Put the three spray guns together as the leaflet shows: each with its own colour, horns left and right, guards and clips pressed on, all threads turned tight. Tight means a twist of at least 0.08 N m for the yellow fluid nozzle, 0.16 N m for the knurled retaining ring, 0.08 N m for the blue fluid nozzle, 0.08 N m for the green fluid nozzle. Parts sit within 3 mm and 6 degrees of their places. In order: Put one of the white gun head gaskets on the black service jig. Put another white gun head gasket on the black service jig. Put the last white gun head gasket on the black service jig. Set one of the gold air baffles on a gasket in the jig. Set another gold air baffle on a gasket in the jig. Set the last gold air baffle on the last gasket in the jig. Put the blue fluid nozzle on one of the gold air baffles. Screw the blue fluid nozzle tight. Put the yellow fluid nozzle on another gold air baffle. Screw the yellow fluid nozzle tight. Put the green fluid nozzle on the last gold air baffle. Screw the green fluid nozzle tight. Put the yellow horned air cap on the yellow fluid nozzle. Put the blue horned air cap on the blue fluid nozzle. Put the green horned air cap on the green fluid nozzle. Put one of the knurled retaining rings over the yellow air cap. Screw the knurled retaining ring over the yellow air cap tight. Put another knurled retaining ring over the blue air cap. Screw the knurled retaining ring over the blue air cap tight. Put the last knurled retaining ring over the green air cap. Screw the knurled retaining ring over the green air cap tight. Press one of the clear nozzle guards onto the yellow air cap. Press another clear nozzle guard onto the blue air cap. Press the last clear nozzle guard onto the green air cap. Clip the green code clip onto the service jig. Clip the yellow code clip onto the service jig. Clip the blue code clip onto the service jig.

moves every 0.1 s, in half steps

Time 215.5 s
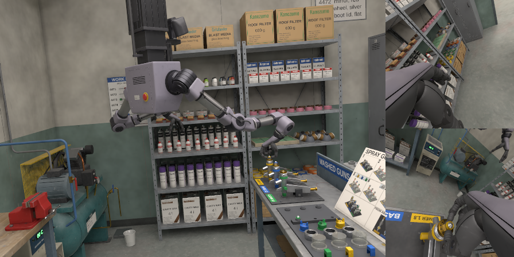C508 R602615695503600499412503548007t516530609i522561610m505543574r489540566l473538559e551554660 L463579809500600500424500435096t515512623i526395624m505394625r484394622l460398603e370553766

R499502498498508501500t501503497i500495497m500500499r500500499l500500499
R502500499500524500500t501510495i499491494m500500497r500500497l500500497
R502500499500540500500
R503500498500548500500t501505498i500495497m500500497r500500497
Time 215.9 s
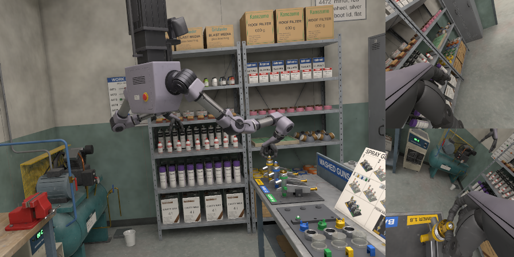C508 R602615695502600498424503565007t515530608i522560609m505543571r489540563l473538557e550557655 L463579809500600500424500435096t515512623i526395624m505394625r484394622l460398603e370553766

R503500498500552500500t502506498i500494497m500500497r500500497l500500498
R502500499500552500500t502508497i499492496m500500497l500500498
R502500499500550500500t502509497i499490495m500500497r500500497l500500498
R502500499502550499500t502511496i499489494m500500497r500501497l500501498
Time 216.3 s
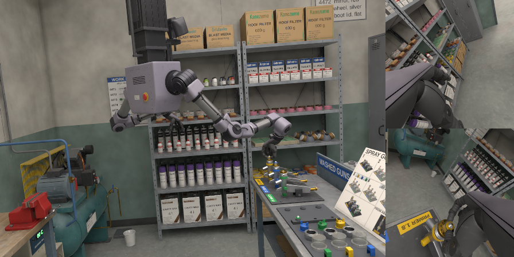C508 R603615695501600497454503589007t515530608i522560609m505543568r489540559l473538555e545563644 L463579809500600500424500435096t515512623i526395624m505394625r484394622l460398603e370553766

R502500499502550499500t502512495i499488493m500500497l500501498
R500500497500552500500t502513494i499487492m500500497r500501498l500501498
R500500497500550500500t502511495i499489493m500500497r500501498l500501498
R500500497502550499500t503513494i499487492m500501498l500501498
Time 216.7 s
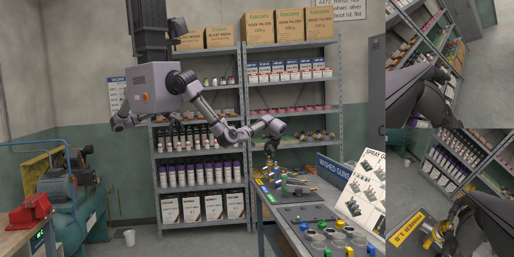C508 R603615695500600497491503600007t515530608i522560609m505543564r488542557l472540552e538568635 L463579809500600500424500435096t515512623i526395624m505394625r484394622l460398603e370553766

R500500497502550499500r500501499
R500500497500550500500t503515494i499485492m500502499r500501499
R500500497500550500500
R500500497500550500500
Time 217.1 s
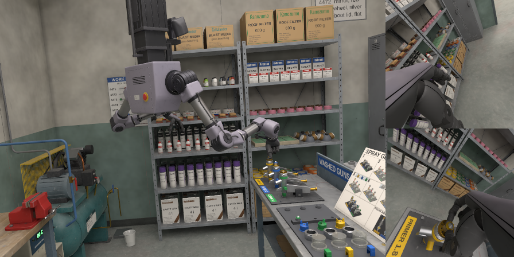C508 R603615694499600498529502596007t514531608i522561610m505545563r488543555l472540551e531572631 L463579809500600500424500435096t515512623i526395624m505394625r484394622l460398603e370553766

R500500497500552500500t503513495i499486492
R500500497500552500500t504514494i499485491
R500500497497550500500t503512495i499487492
R499500498497550500500t503511496i499488493
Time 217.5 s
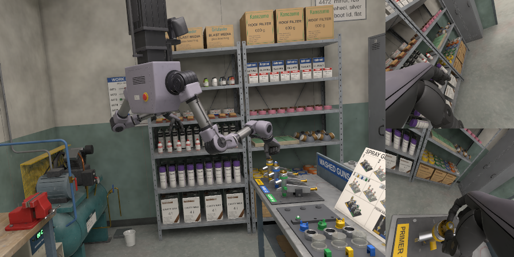C508 R603615694498600498563503578007t514531608i522560610m505545563r488543555l472540551e523575632 L463579809500600500424500434096t515512623i526395624m505394625r484394622l460398603e370554766

R499500498500550500500t502506498i499492496
R499502498500550500500t503508497i499490495
R499502498500550500500t504509496i499489494
R499502498500552500500t504511495i499488493
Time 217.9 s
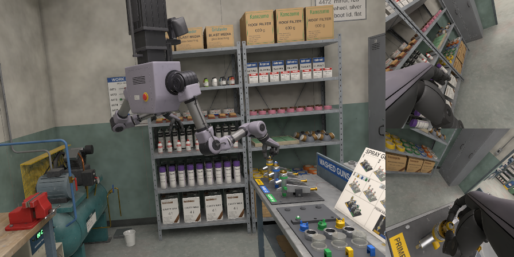C508 R603615694498600500587502549008t514530608i522560610m505545563r488543555l472540551e516578638 L463579809500600500424500435096t515512623i526395624m505394625r484394622l460398603e370554766

R499502498498552501500t505513495i499486492
R499500498498550501500t505514494i499485491
R499500498500548500500t506515493i499484490
R499500498499536498500
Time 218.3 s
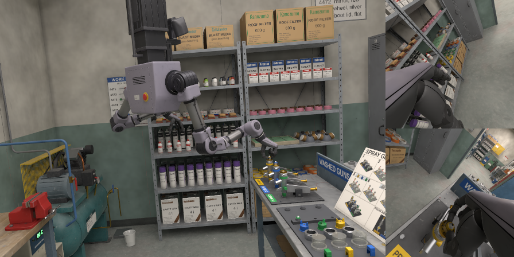C508 R603615694497600501599502515007t512531608i522560610m505545563r488543555l472540551e512579647 L463579809500600500424500434096t515512623i526395624m505394625r484394622l460398603e370554766

R500500500500488500500
hold
hold
hold
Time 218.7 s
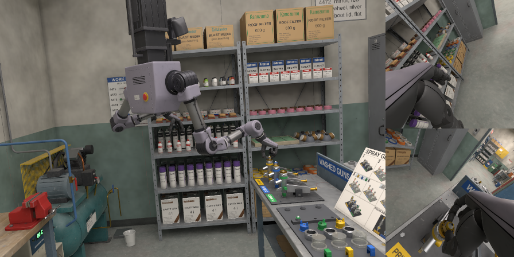C508 R603615694497600500597503524008t514530609i522560610m505545563r488543555l472540551e512579645 L463579809500600500424500435096t515512623i526395624m505394625r484394622l460398603e370554766

hold
R498500501497512500500
R497500502497524500500
R497500502500530500500
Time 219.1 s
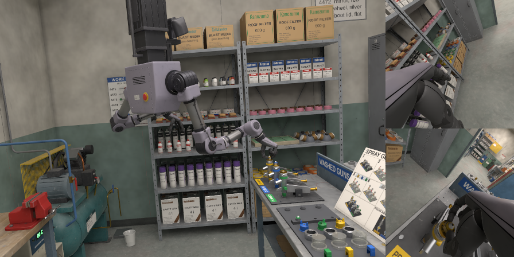C508 R603615694498600500599502513007t512531608i522560610m505545563r488543555l472540551e511579648 L463579809500600500424500435096t515512623i526395624m505394625r484394622l460398603e370554766

R497500500500530500500
R497500500500522500500
R497500500498516501500
R497500500498512501500
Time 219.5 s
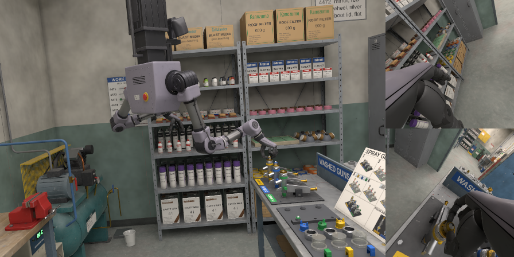C508 R602614694497600500600503498007t511531608i522560610m505545563r488543555l472540551e510579652 L463579809500600500424500434096t515512623i526395624m505394625r484394622l460398603e370554766

R499500498500496500500
Rt510515493
hold
R500500500500500500500
hold
